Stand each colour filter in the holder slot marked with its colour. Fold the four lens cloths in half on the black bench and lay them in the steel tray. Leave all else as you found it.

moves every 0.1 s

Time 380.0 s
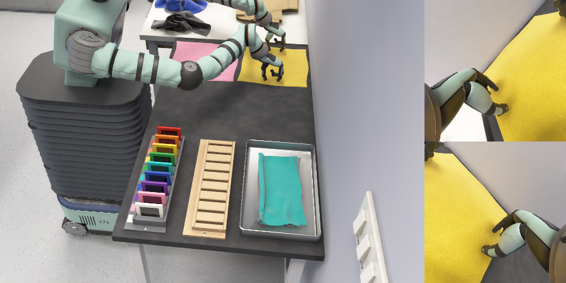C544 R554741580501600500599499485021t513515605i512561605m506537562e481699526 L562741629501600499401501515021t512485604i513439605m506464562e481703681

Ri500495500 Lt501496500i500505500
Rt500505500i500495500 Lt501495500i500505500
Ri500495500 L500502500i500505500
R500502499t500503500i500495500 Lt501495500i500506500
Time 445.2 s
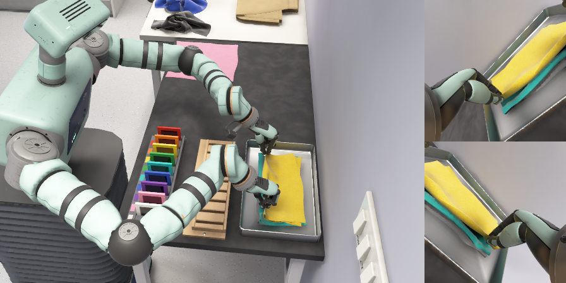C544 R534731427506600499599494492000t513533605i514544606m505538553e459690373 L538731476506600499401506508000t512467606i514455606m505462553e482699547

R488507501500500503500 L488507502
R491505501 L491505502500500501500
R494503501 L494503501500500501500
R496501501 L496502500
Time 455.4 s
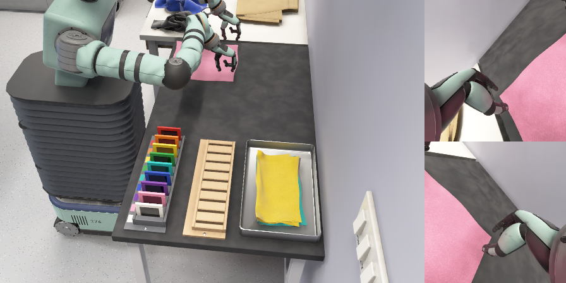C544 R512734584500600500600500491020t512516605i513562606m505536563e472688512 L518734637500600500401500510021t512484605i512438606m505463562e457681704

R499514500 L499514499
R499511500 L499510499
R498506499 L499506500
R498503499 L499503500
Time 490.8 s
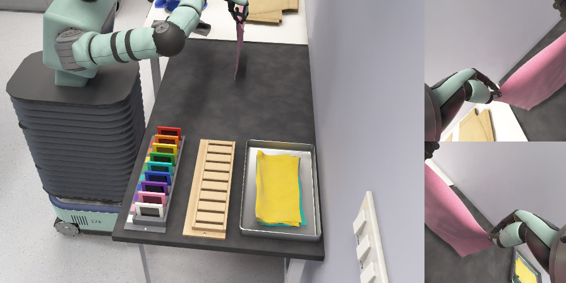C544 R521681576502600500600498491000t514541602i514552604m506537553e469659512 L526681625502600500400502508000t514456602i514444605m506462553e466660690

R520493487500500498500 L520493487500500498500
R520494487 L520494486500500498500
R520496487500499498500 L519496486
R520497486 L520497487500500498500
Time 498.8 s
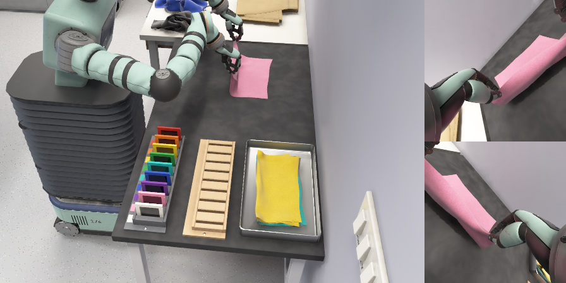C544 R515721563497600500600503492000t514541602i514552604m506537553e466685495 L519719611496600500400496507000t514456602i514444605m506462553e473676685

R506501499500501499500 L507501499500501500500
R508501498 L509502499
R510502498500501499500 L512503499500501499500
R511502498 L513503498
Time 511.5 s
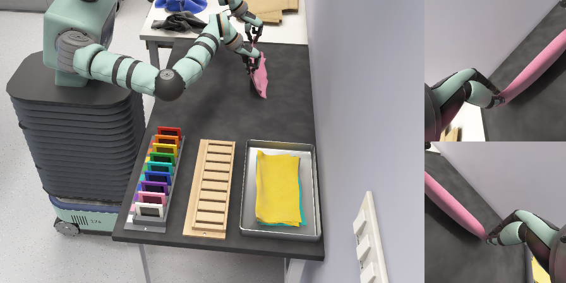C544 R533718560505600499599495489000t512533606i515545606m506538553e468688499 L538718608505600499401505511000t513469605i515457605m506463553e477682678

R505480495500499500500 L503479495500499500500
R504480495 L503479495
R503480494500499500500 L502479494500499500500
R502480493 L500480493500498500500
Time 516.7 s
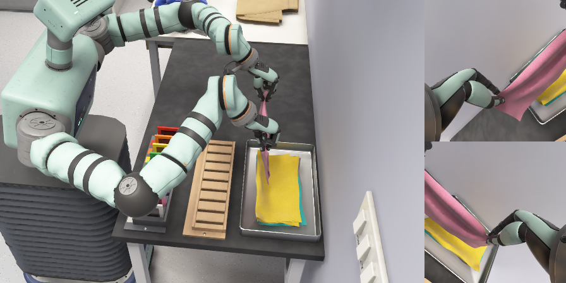C544 R533694441505600500600495492000t512533606i515545606m506538553e461676390 L537694490505600500400505508000t513469605i515457605m506463553e483667561

B503464500
B503472500
B502482500
B501491500
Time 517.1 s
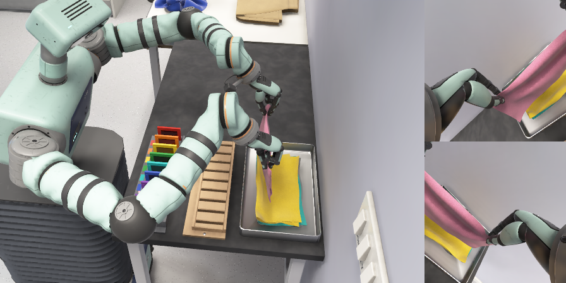C544 R533694428505600500600495492000t512533606i515545606m506538553e461676378 L537694477505600500400505508000t513469605i515457605m506463553e483667548

hold
hold
hold
hold
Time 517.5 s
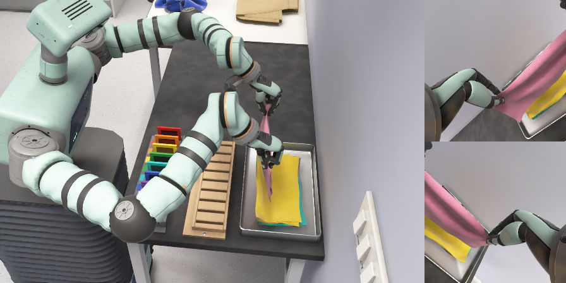C544 R533694429505600499600495492000t512533606i515545606m506538553e461676377 L538694477505600499400505508000t513469605i515457605m506463553e483667547

hold
hold
hold
hold
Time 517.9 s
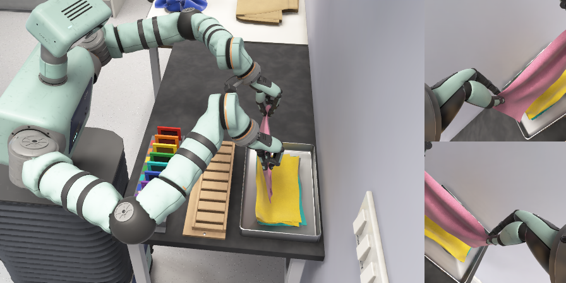C544 R533694428505600499600495492000t512533606i515545606m506538553e461676377 L538694477505600500400505508000t513469605i515457605m506463553e483667547

R498499501 L498500501
R498501500 L498502500
R498505499 L498504499
R497508499500501500500 L498507499500501500500
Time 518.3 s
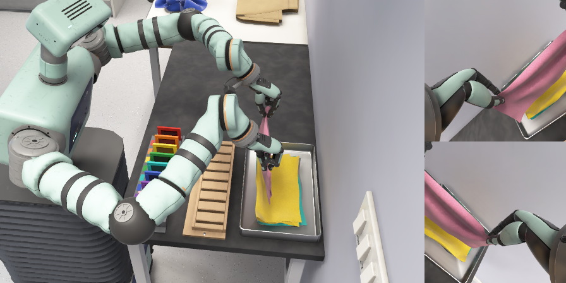C544 R533696428505600499600495492000t512533606i515545606m506538553e461676376 L537696477505600500400505508000t513469605i515457605m506463553e483668547

R496511499 L498511498
R496513498500501500500 L498514498500501500500
R497515498 L498515498
R499515499 L500515499
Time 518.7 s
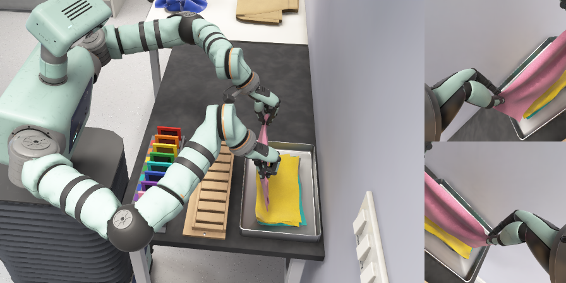C544 R532702427505600499599495491000t512533606i515545606m506538553e460680375 L537702476505600500401505510000t513469605i515457605m506463553e484671547

R502515500500501500500 L502515500500500499500
R505514500 L505514500
R507513500500500499500 L508513500
R509511500500500498500 L509512500500500499500
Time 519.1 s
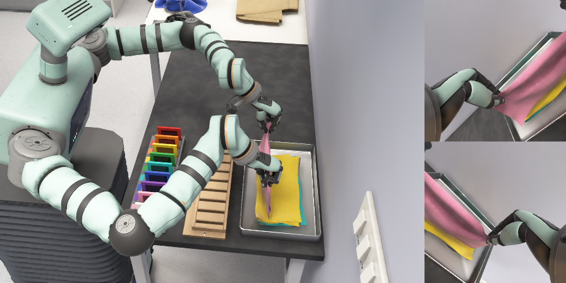C544 R535709427505600500599495490000t512533606i515545606m506538553e460684375 L540709475505600500401505510000t513469605i515457605m506463553e484676547

R510511500 L509511500500500498500
R510511500500500498500 L510510500
R510511499 L510510500499500499500
R510511500 L510511500499500498500
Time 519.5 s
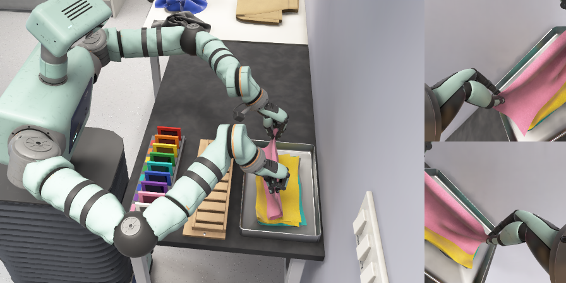C544 R540715427507600500599493490000t512533606i515545606m506538553e461688377 L545715475507600499401507510000t513469605i515457605m506463553e485679545

R510511500500500499500 L510511500
R510510500500500498500 L510511500
R510510499 L510511500500500498500
R510511499499500498500 L510510499
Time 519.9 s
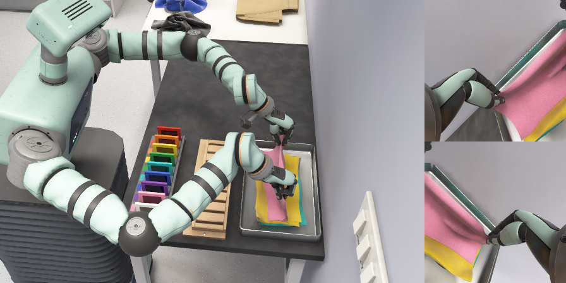C544 R545720426508600500599492490000t512533606i515545606m506538553e462691379 L550720475509600499401509510000t513469605i515457605m506463553e485683543

R510511500 L510510499
R510511500500500498500 L510511500500500498500
R510511500 L510511500
R510510499500500498500 L509511500
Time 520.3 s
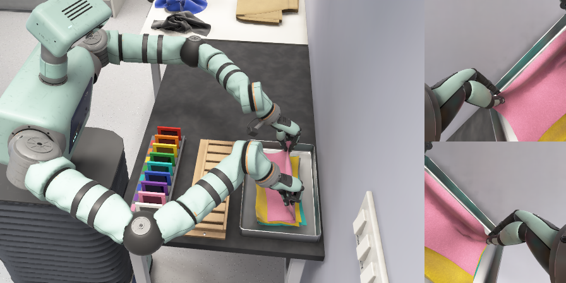C544 R550726426510599499599490490000t512533606i515545606m506538553e464694382 L555726474511599500401511510000t513469605i515457605m506463553e485686539

R510510499 L509511500499500498500
R509511500 L510510500
R509511500500500498500 L510511500
R509511500 L509511500500500499500
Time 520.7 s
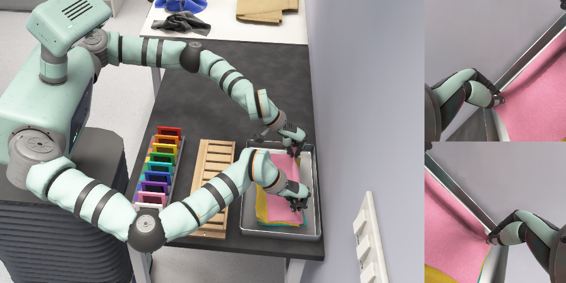C544 R555732425512599499599488490000t512533606i515545606m506538553e465697385 L560732474512599499401512510000t513469605i515457605m506463553e485689536

R507509499 L506509499500500498500
R505507500499500499500 L504507500
R502504501 L502504501
R501502500500500499500 L501501501
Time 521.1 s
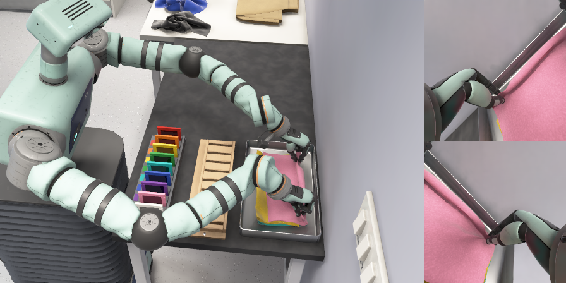C544 R558736425513599499599487490000t512533606i515545606m506538553e466699388 L563736473514599499401514510000t513469605i515457605m506463553e484691533

hold
hold
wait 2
R500498501t501513495i501490496 L500498500t501490497i501508497
R502498500t501504497i500498498m500499504 L502498500499500499500t500496498i499501499m500501504
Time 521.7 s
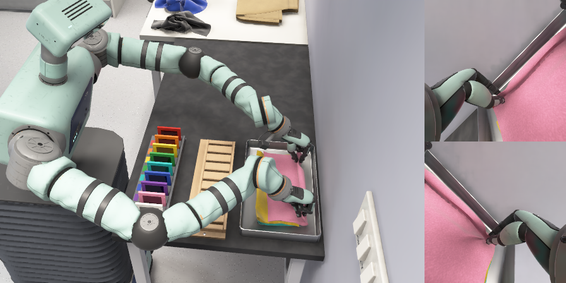C544 R559736425514599499599486490000t512533606i515545606m506538553e466699388 L564736473514599499401514510000t513469605i515457605m506463553e484691532

R503498500499500499500t500495498i498506499m500500505 L503498501t500504499i498492500m500499506
R503497501t500491499i498509500m500498507 L503498501500500499500t500507500i498489500m500501508
R502496500500500499500t500490499i498510500 L501497500t500508500i499488500m500500506
R501496500500500498500t500494500i499506500 L500496500500500499500t500505500i499493500m500501503
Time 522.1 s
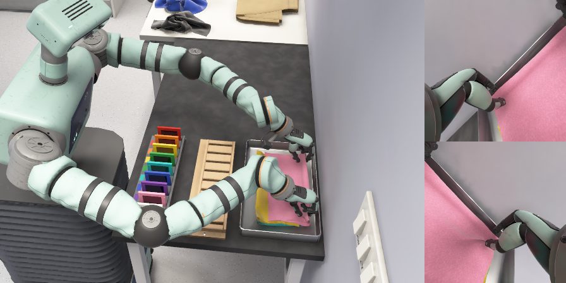C544 R561736425515599498598485490005t512526604i513553605m506536560e466699389 L566736473515599499402515510006t513474604i513448605m506463561e484691531

R500495500i500502500m500500502 L500494500499500498500t500502500i500498500
R499494500500500498500 L499494501499500497500
R499492500500500497500m500501501 L499493501500500497500
R499491501 L499491501500500498500t500499500
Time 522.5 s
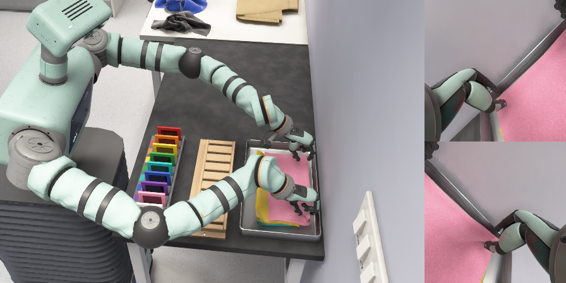C544 R561734425518598498598482490009t512524604i513555605m506536562e466698389 L566734473518598498402519510009t513477604i513446605m506464562e484691532

R499489501499500498500 L498489501500500498500
R498487501499500497500 L498487501500500498500
R497485501 L497485501
R497484501 L496485501
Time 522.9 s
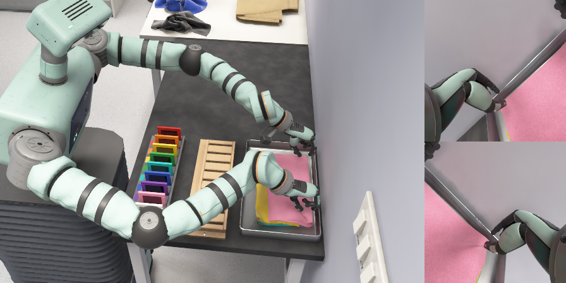C544 R561729425521598498597479490009t512524604i513555605m506536562e466697387 L566729473521598498403521510008t513476604i513446605m506464562e485689533

R498489500 L497489501
hold
hold
hold
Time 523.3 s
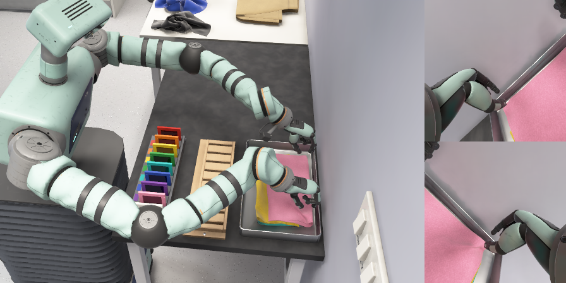C544 R561727425521598498597479490009t512524604i513555605m506536562e466696387 L566726473521598498403521510008t513476604i513446605m506464562e485688534

R497496501t500494500i500506500 L497496501t500507500i500494500
R495494501t500488500i500512500 L495494501t500512500i500488500e500496501
R493490501t501484500i500516500 L492490502t500517500i500484500
R491486501t501482500i500518500 L489486503t500518500i500482500
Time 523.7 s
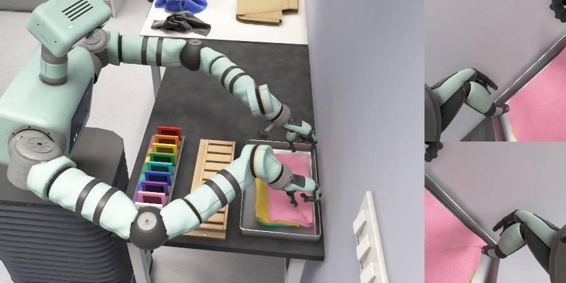C544 R559724425521598498597479490029t513511604i513568605m506536562e466695386 L564724474521598498403521510028t513489605i513432605m506464562e485686536

R487482501t500482500i500518500 L485482504t500518500i500482500
R484480501501500501500t500482499i500517498e497490492 L482479505t500518499i500484499
R481480502t500487499i500511498 L480480508t500513498i500488498
R479482503 L479482510
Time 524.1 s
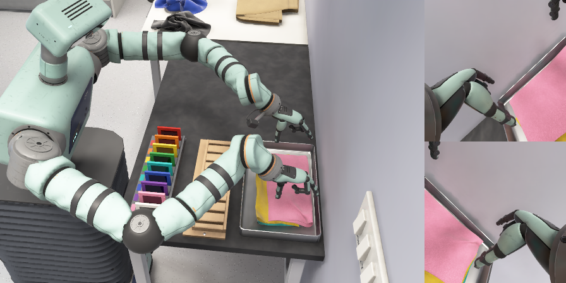C544 R552716425521598498597479490058t513491604i513588604m506536562e464692381 L556716476521598498403521510058t513509604i513413604m506464562e485683543

R479484503 L478485511t500503499
R478486503500499501500 L478487512500499501500
R477487503 L477488513
R476488503 L476488513
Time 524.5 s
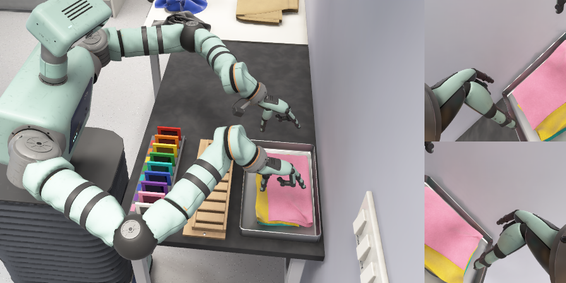C544 R542711427521598498597479491060t513490603i513589604m506536562e461689376 L547711481521598498403521509061t513511603i513411604m506464562e483680552

R476488503500500501500 L476488513
R476488503 L477488513500500502500e496490516
R476487503 L478488513
R476488504500500502500 L477488512
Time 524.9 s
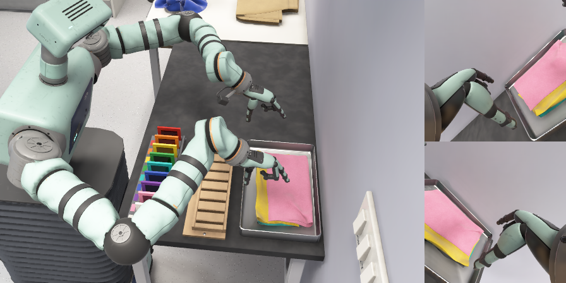C544 R532706428520598498598480491060t513490603i513589604m506536562e458686372 L537706487520598498403520509061t513511603i513411604m506464562e481676560

R476488504 L477488513
R476487503 L477488513500499501500
R477487503500499501500 L477488512
R477488503 L477488512
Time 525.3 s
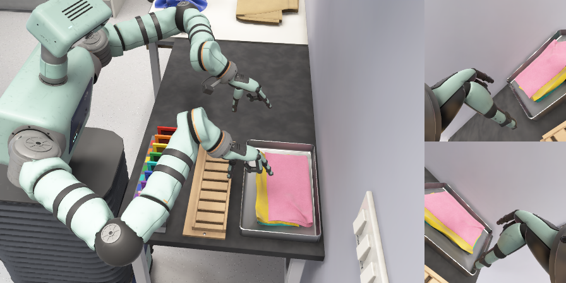C544 R522701429519598499598481492060t513490603i513589604m506536562e455682369 L527701492520598498402520508061t513511603i513411604m506464562e478672567

R476488503 L477488513501500502500
R476487503500500501500 L477488513
R476488503 L477488513
R477488504 L477488512
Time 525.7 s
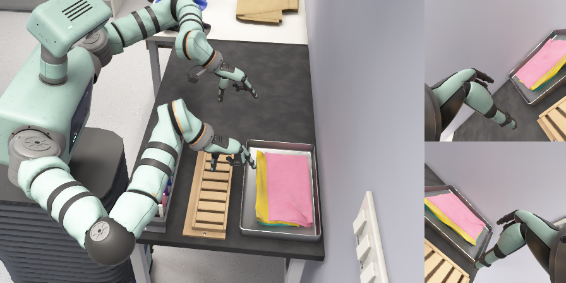C544 R512696430519598499598481492060t513490603i513589604m506536562e452677366 L517697498519598498402519508061t513511603i513411604m506464562e474667574

R481489503500500502500 L480490510
R485491502 L485492508500499501500
R489494501 L490494506
R493496501 L494496503
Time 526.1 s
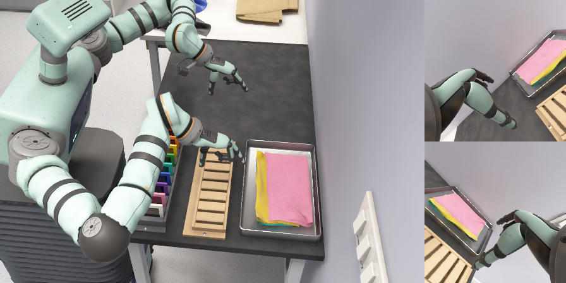C544 R506693431517598499598483492060t513490603i513589604m506536562e450673365 L511694501518598498402519508061t513511603i513411604m506464562e471664577

L497497501
L498498501
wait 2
L499498500
hold
L499498499
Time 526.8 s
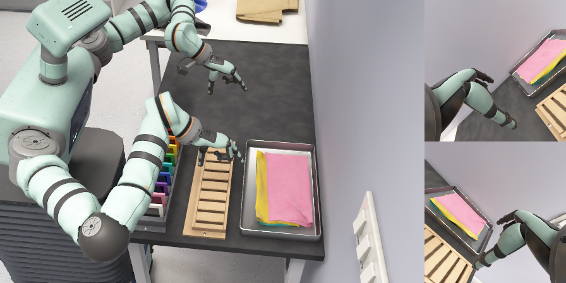C544 R506693431517599499598483492060t513490603i513589604m506536562e450672365 L511694501518598498402518508061t513511603i513411604m506464562e470663578

hold
hold
hold
hold
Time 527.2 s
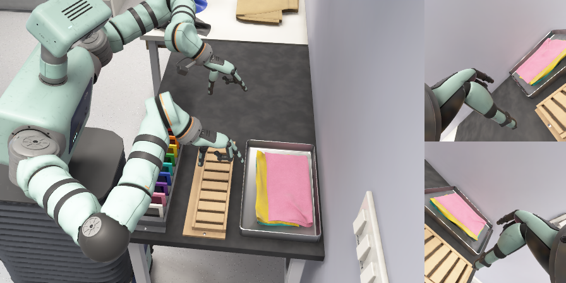C544 R506693431517599499598483492060t513490603i513589604m506536562e450672365 L511694501518598498402518508061t513511603i513411604m506464562e471663577

hold
hold
hold
hold
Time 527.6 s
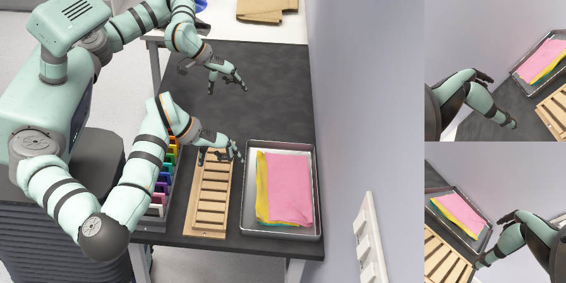C544 R506693431517599499598483492060t513490603i513589604m506536562e450672365 L511694501518598498402518508061t513511603i513411604m506464562e471663577

hold
hold
hold
hold
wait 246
done
